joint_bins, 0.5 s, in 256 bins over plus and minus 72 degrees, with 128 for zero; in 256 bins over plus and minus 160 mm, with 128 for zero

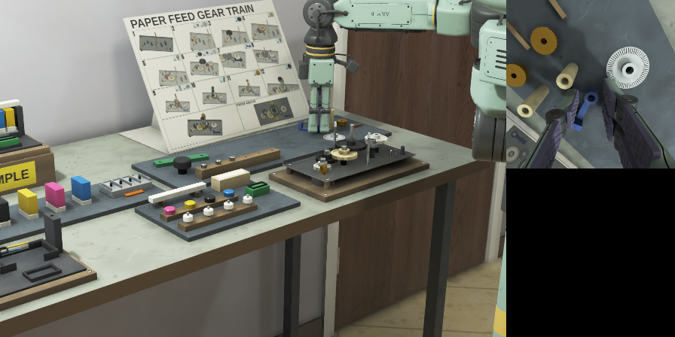R joints 56 109 -94 86 -71 87 157, 777 -111 33, 0 0 -100, -80 61 0, 28. Torso joints 552. Base. Camera -505 1156 570, 72 -61 -34, -64 -77 1

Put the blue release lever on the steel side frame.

128 128 128 128 128 128 128 0 128 128 128 128
